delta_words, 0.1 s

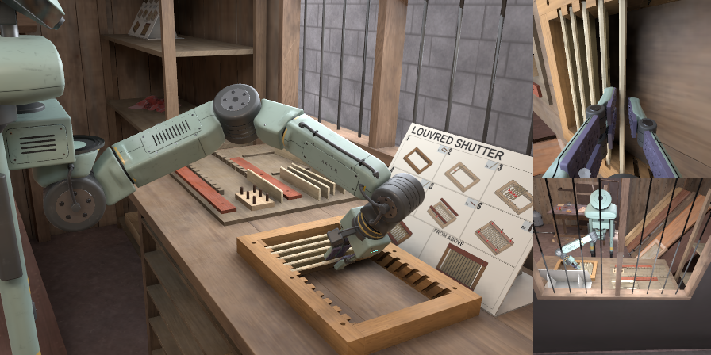R 155 501 964, -30 77 57, 35 64 -68, 14. Base. Camera 541, 0 32 95, 100 -1 0

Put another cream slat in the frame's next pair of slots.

R right 9 up 28 near 17 tipaway 0 B500500500
